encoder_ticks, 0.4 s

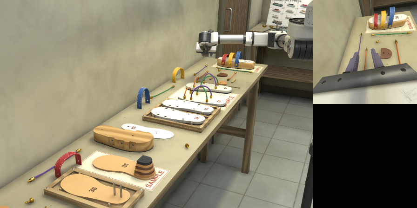R joints 70 83 -92 89 -153 93 94, 789 -424 141, 20 -80 -56, -97 -24 1, 36. Torso joints 667. Base. Camera 106 1571 659, 42 -83 -37, -89 -45 0
2850,2991,1006,3056,310,3104,3114,36,667,0,0,2048

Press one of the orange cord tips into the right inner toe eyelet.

2702,3006,855,2758,389,3019,3260,36,668,0,0,2048
